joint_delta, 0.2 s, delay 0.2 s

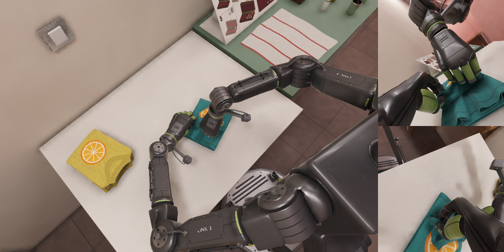R joints 68 -4 -86 76 70 -80 -38, 405 114 44, 26 -39 -88, -37 80 -46, 1, tips 16 42 123, 21 58 125, 4 58 125, -13 53 122, -28 54 109. L joints 28 55 -48 88 139 -39 -90, 479 188 45, 24 -53 -81, -36 73 -58, 0, tips 17 -44 122, 22 -59 125, 4 -58 125, -12 -54 121, -28 -56 109. Torso joints 433. Base. Camera 109 400 942, 37 -20 -91, -55 -84 -4

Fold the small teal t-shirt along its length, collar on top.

R502493501498500497504507t499492501i500504500m500505499r500510500l500510500 Lt499492497i499509497m500503499r500499500l500500500 B500500500
